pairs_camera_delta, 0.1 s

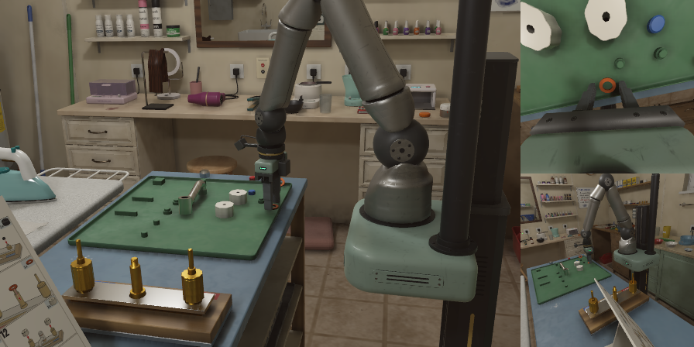R 31 72 1409, 3 95 32, 38 -30 87, 43. Base. Camera 538, -3 -95 -32

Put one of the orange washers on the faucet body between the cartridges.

position x=+0 y=+4 z=+1 rotation rx=+0.0 ry=+0.0 rz=+0.1 grip=-3 | base forward=+0 left=+0 turn_left=+0.0
